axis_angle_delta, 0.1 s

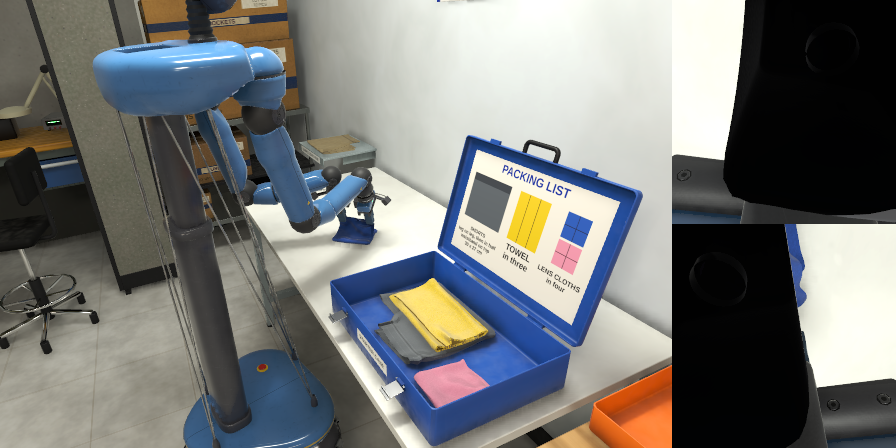R 557 -32 73, 31 21 -93, 76 53 37, 2. L 490 59 73, 31 22 -93, -76 -53 -38, 3. Base. Camera -447 -1327 850, 49 76 -43, 82 -57 -7

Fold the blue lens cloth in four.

right position: 0.1 0.0 -0.3; rotation: -0.44 0.90 0.00 1.1; gripper: 0.2
left position: 0.0 0.0 -0.3; rotation: -0.44 0.90 0.00 1.1; gripper: 0.4
base: 0.0 0.0 0.0
